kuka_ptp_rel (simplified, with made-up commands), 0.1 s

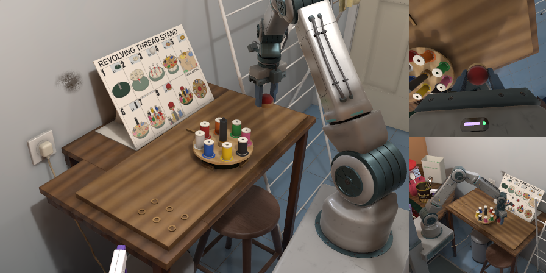R joints 25 35 -27 96 19 53 -34, 437 -376 922, -1 0 -100, -44 -90 1, 47. Torso joints 487. Camera -14 781 1580, 42 -73 -54, -86 -50 0

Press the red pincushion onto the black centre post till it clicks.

PTP_REL {A1 -2.80, A2 -1.87, A3 -0.12, A4 1.66, A5 -0.86, A6 -0.33, A7 2.43}
GRIP(36.8)
